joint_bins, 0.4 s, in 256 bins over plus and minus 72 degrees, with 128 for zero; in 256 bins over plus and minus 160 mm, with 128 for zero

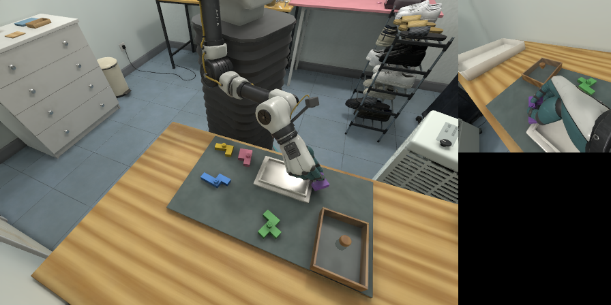R joints 5 8 93 1 -43 65, 547 -273 70, 50 46 -73, 68 -73 0, 3, tips 15 34 124, 16 59 125, 7 45 62, -10 43 56, -22 42 51. Torso joints 419. Base. Camera 632 -685 569, -49 43 -76, 69 73 -4

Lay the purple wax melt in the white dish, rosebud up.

117 158 138 196 127 81 0 128 128 128 128 128 128 128 128 128 128 128 128 128 128 128 128 128 128 128
